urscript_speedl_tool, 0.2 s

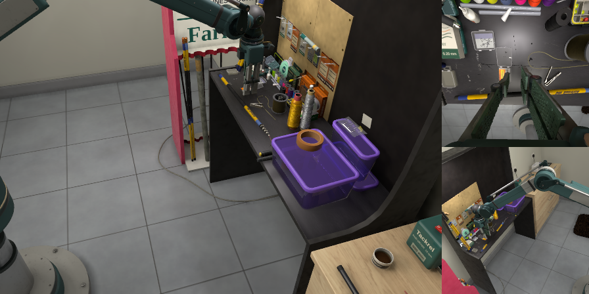R 129 855 1375, 0 100 0, 30 0 -95, 30. Camera 889, 1 66 76, 100 -1 0

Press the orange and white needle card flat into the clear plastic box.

speedl(in_tool([-0.034, 0.011, -0.115, 0.07, 0.17, 0.00]), a=5)
rq_move(209)
